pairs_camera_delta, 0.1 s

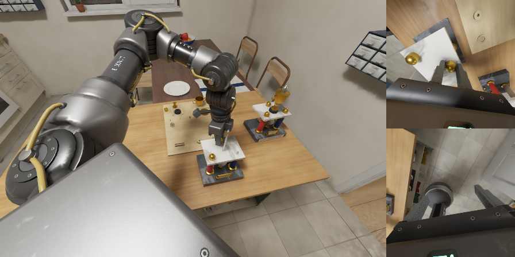R 578 211 312, 0 67 74, 76 48 -44, 110. L 109 46 603, 11 71 70, 46 -66 60, 28. Base. Head 41 48. Camera 638, 0 -67 -74

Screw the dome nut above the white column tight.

R: position x=+0 y=+0 z=+0 | L: position x=-1 y=+0 z=+0 rotation rx=+0.0 ry=+12.4 rz=+13.7 grip=-11 | base forward=+0 left=+0 turn_left=+0.0
